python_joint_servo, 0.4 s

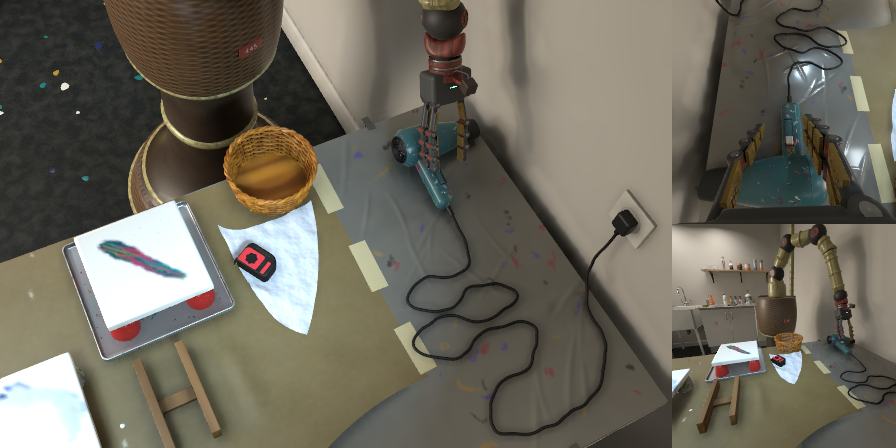R joints -25 31 46 81 88 -26 125, 652 150 90, 49 -26 -83, -26 -95 15, 63. Torso joints 317. Base. Camera 1131 -663 1370, -34 36 -87, 66 75 5
arm.servo_j([-0.429, 0.548, 0.810, 1.416, 1.536, -0.458, 2.174])
arm.gripper.move(0.063)
torso.move(0.317)
base.move(0.000, 0.000, 0.000)

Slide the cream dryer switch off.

arm.servo_j([-0.485, 0.582, 0.844, 1.350, 1.500, -0.512, 2.254])
